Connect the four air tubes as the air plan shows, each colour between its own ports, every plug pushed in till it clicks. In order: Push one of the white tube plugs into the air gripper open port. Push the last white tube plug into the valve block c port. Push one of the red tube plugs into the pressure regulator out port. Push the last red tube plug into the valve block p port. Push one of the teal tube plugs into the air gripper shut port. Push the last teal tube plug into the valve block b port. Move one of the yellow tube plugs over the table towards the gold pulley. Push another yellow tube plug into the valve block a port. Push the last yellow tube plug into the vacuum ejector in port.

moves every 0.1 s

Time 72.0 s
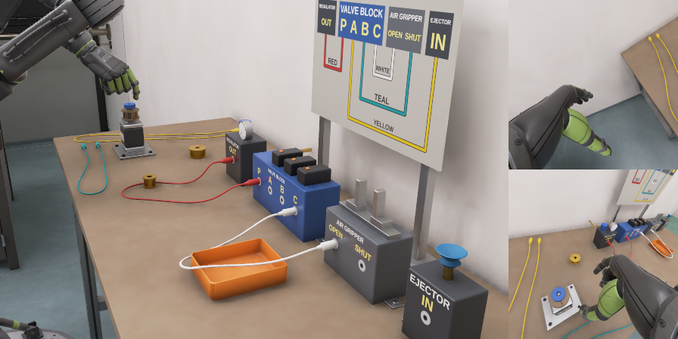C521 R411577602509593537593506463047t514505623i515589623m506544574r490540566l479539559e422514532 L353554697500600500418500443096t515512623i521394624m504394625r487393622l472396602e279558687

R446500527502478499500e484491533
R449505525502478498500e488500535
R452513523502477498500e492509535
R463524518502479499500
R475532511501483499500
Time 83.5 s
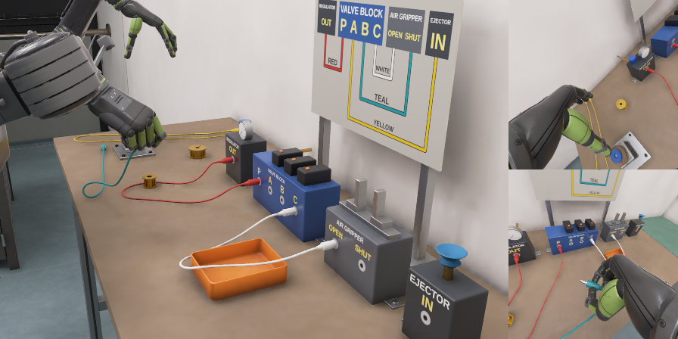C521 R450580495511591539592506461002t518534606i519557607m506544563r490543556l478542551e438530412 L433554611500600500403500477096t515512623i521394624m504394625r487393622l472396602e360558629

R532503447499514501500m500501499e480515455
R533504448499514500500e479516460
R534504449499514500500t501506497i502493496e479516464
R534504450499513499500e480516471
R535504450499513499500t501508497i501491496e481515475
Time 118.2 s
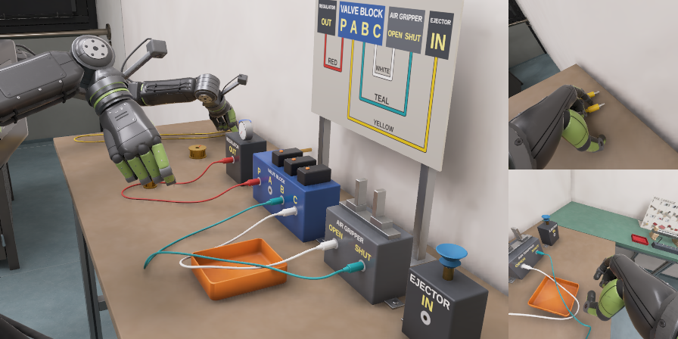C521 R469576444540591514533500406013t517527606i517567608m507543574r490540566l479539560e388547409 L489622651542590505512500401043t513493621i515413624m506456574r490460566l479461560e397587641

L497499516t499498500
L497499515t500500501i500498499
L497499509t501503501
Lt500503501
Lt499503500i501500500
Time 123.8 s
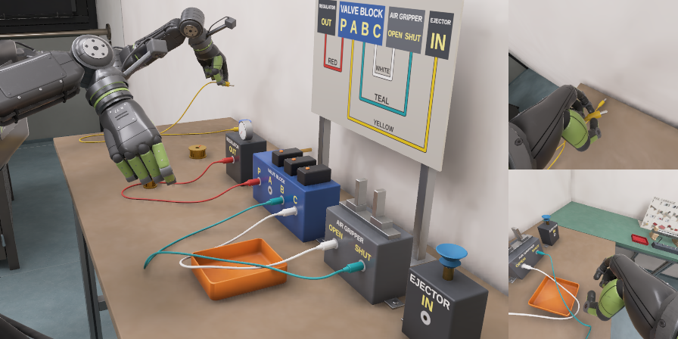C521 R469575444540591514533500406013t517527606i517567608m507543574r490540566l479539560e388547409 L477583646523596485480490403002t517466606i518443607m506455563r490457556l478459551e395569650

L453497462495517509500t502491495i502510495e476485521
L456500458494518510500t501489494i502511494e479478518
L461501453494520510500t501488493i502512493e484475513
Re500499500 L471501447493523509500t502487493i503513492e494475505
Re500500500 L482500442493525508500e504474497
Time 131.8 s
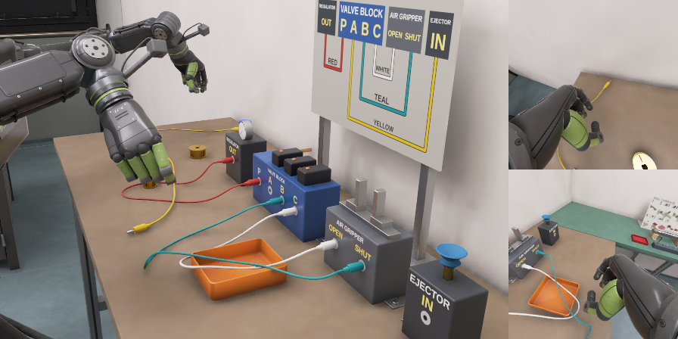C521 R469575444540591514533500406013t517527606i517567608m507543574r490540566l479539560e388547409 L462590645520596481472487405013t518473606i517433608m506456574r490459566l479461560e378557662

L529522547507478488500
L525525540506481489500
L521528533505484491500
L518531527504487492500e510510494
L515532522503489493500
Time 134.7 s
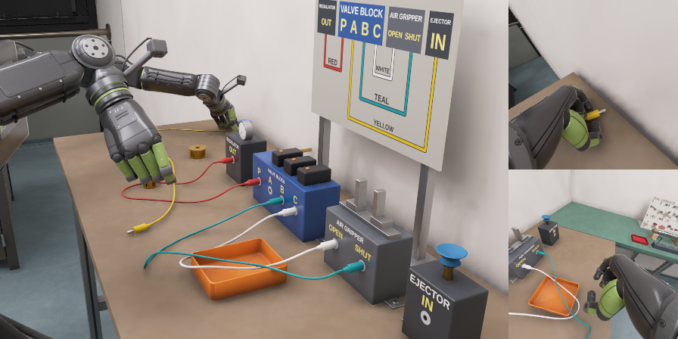C521 R469575444540591514533500406013t517527606i517567608m507543574r490540566l479539560e387547409 L488627669542591503507500400013t518473606i517433608m506456574r490459566l479461560e394574650

hold
Lt500495500i501505500
hold
Li501505500
Li500505500
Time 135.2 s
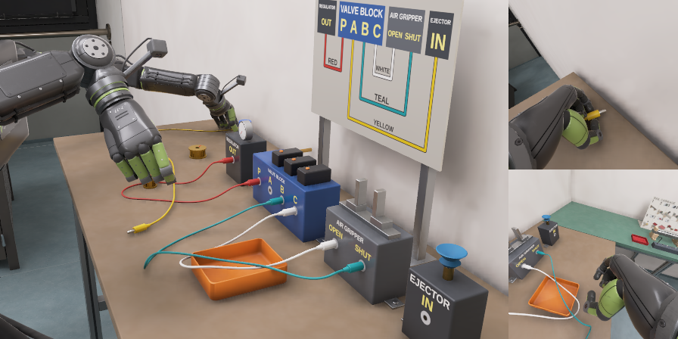C521 R469575444540591514533500406013t517527606i517567608m507543574r490540566l479539560e388547409 L488627669542591503507500400007t518469606i518437608m506456574r490459566l479461560e394574650

Lt500499500i500505500
Lt500499500i501505500
Lt500497500i500501500
Lt500499499i500501499
Lt500497498i500503498m500500498r500500498l500499498
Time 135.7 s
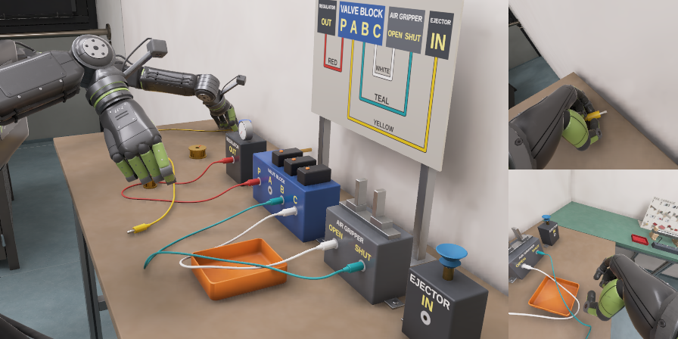C521 R469575444540591514533500406013t517527606i517567608m507543574r490540566l479539560e388547409 L488627669542591503507500400003t518467607i518441608m507456574r490459566l479461560e394574650

Lt500496497i501506496m500500497r500500497l501500497
Li501506497m500500497
Lt500495498i501507497m500500497r500500497l501500497
Lt501495498m500500497r500500497
Lm500500497l500500497
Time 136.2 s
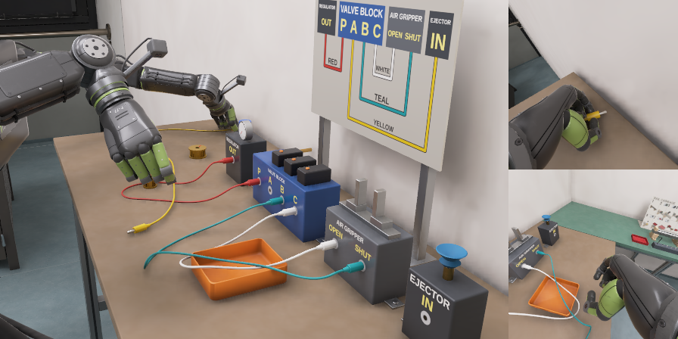C521 R469575444540591514533500406013t517527606i517567608m507543574r490540566l479539560e388547409 L488627669542591503507500400002t518466606i518443608m507456570r491460562l479461556e394574650

Lm500500497r499500497l500500498
hold
Lm500500497r500499497l500499498
L499495500
L499490500m500500497r500499498
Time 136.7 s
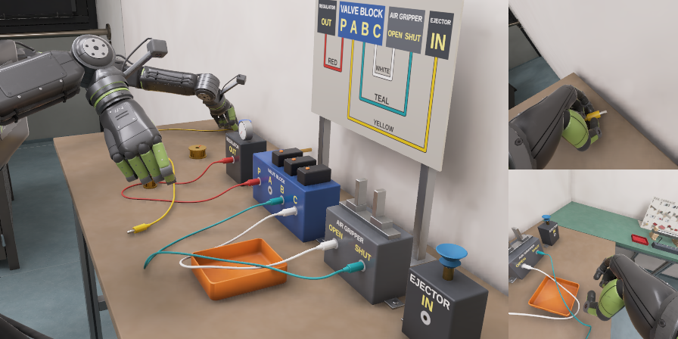C521 R469575444540591514533500406013t517527606i517567608m507543574r490540566l479539560e388547409 L488625669542591503507500400002t518466606i518443608m507456565r490459558l479460552e394573650

L499481500
L499476500m500499498r499499499l500499499e501488502
L499476501
L498480500
L499488500r500499499l500499499
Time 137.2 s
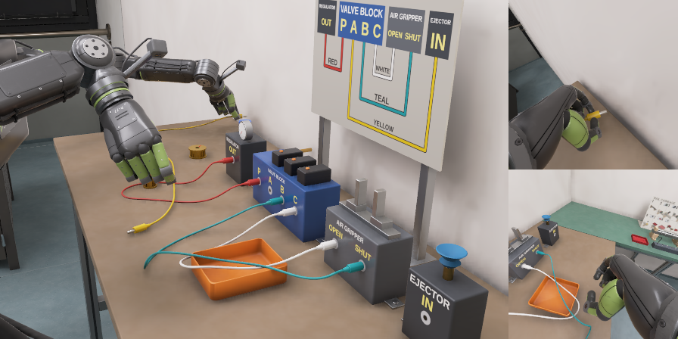C521 R469575444540591514533500406013t517527606i517567608m507543574r490540566l479539560e387547409 L488615669542591503507500400002t518466606i518443608m507455563r490458557l478459551e393569651

hold
L499499500
hold
L498497500t500494497i501507496
L495491497500501500500t501489495i502511494l500500501
L491482493500503500500t501487494i503513493
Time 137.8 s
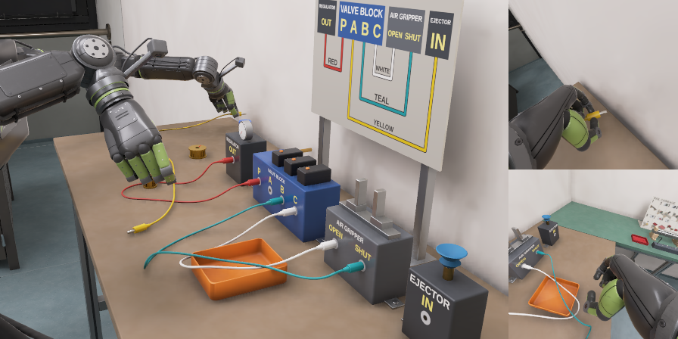C521 R469576444540591514533500406013t517527606i517567608m507543574r490540566l479539560e387547409 L487612668542591502505500400002t518466606i518443607m507455563r490457556l478458551e393568652

L484470489500504500500t502487493i503514492
L478460485500505500500t502486493
L473454480500507500500l501500500e478483516
L469454475499508500500e478480515
L464460469499509500500
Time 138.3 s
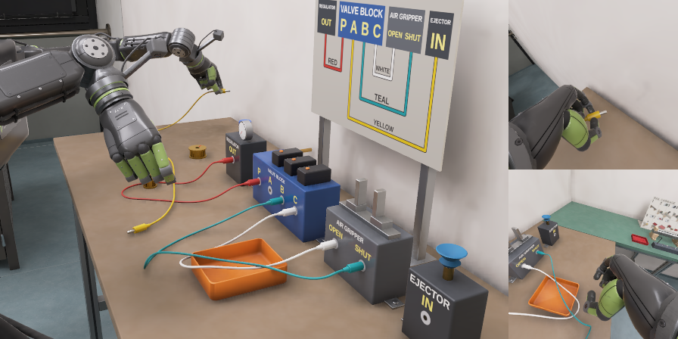C521 R469575444540591514533500406013t517527606i517567608m507543574r490540566l479539560e387547409 L474590657543590497494500400001t518466606i519444608m507455563r490457556l478458551e382560660

L460469465500510501500
L457479461500510501500
L456486458499510501500
L460490454499511501500
L466491449500512501500
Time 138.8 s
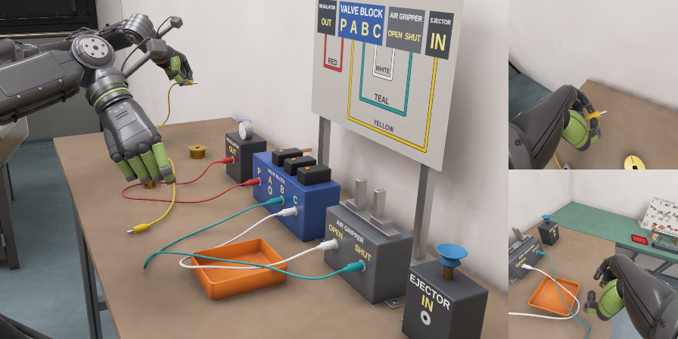C521 R469575444540591514533500406013t517527606i517567608m507543574r490540566l479539560e388547409 L454581637542590490477500403001t518466606i519444607m507455563r490457556l478458551e372557665

L478493446500513501500e513494494
L489494443500513501500e525494489
L501496442499512501500e533489484
L509497443499512500500e535481479
L515497445500512500500e536478474
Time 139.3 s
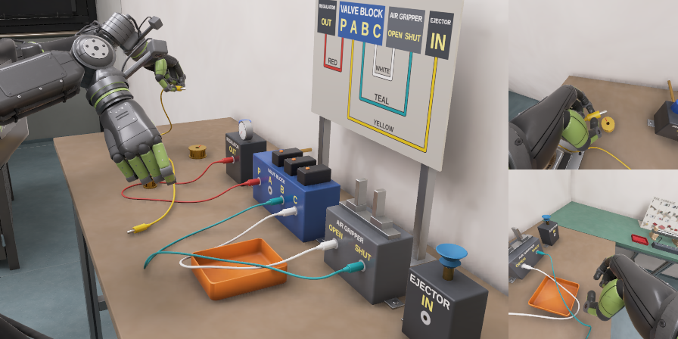C521 R469576444540591514533500406013t517527606i517567608m507543574r490540566l479539560e388547409 L451579603538590480453500412001t518466606i519444607m507455563r490457556l478458551e385552658

L516497446500511500500e536482471
L516497449500510500500e532483471
L514497455500510500500e526486473
L511498466499508500500e519493479
L506498479499505500500
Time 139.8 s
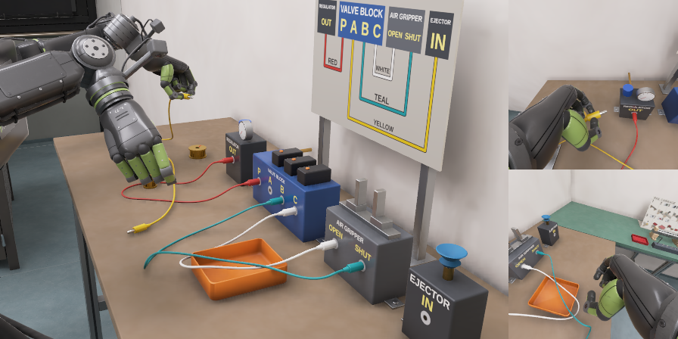C521 R469576444540591514533500406013t517527606i517567608m507543574r490540566l479539560e388547409 L459578579533591474439500421001t518466606i519444607m507455563r490457556l478458551e401543643

L502499491
hold
L499499501
hold
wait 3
L498499502
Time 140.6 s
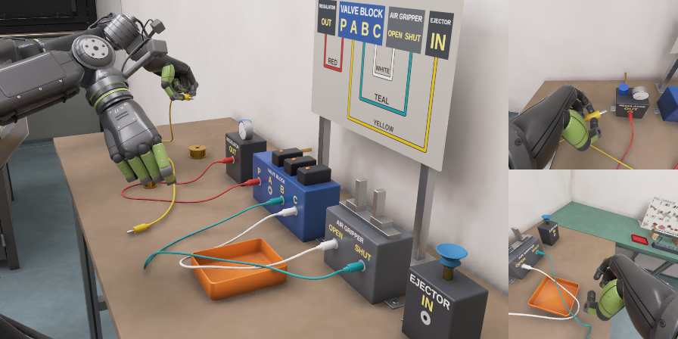C521 R469576444540591514533500406013t517527606i517567608m507543574r490540566l479539560e388547409 L459578577533591474438499421001t518466606i519444607m507455563r490457556l478458551e403543641

hold
hold
hold
B500499501
B499494503
L499499501 B499488506
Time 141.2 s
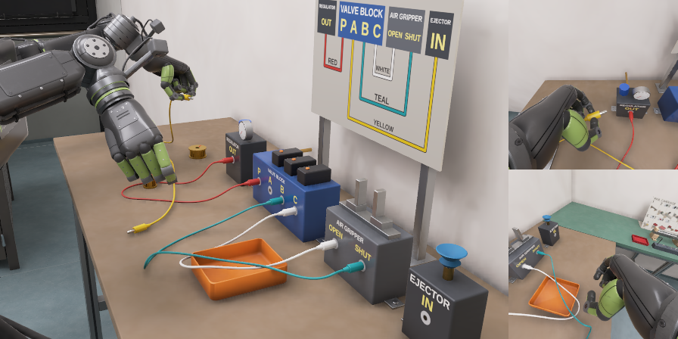C521 R469575444540591514534500406013t517527606i517567608m507543574r490540566l479539560e388547408 L459578577533591473438499421001t518466606i519444607m507455563r490457556l478458551e402544641

B499482510
B498476513
B497469516
B497464519
B497459521
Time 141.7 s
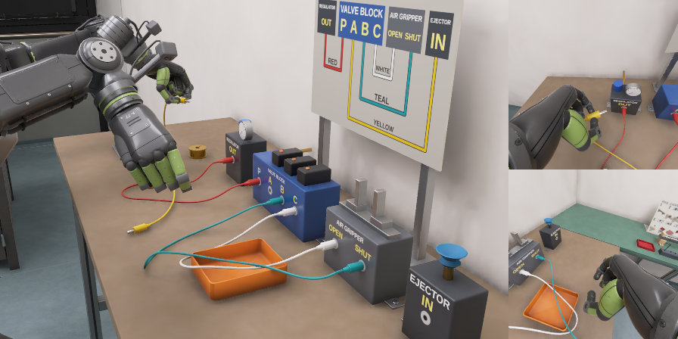C521 R475575436539591516539500408013t517527606i517567608m507543574r490540566l479539560e396547396 L458578569534591475443499418001t518466606i519444607m507455563r490457556l478458551e398544630

B497455523
B497450526
B496447529
B496444530
B496441531
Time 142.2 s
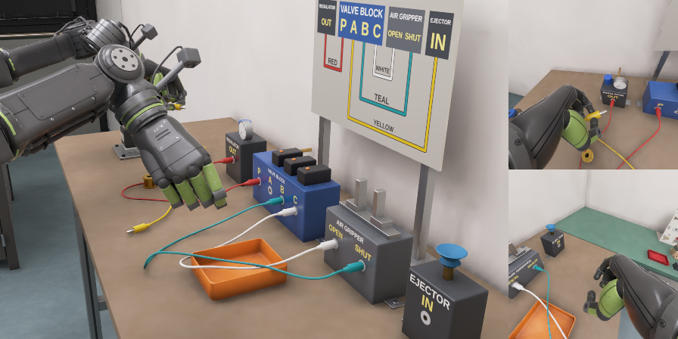C521 R487575423537591520548500412013t517527606i517567608m507543574r490540566l479539560e412547375 L456578553537591479451499413001t518466606i519444607m507455563r490457556l478458551e391544607

B496439532
Lt502486492i503513493 B496437533
B496436533
B496437533
B496438533
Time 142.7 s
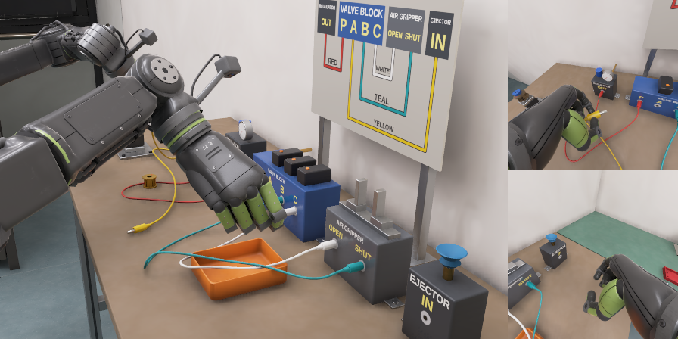C521 R506576406534591525559500419013t517527606i517567608m507543574r490540566l479539560e436547351 L458578531539591484464500407001t518466606i518444608m507455563r490457556l478458551e385544579

B496439533
B496441531
B496443530
B497446528
B497449527
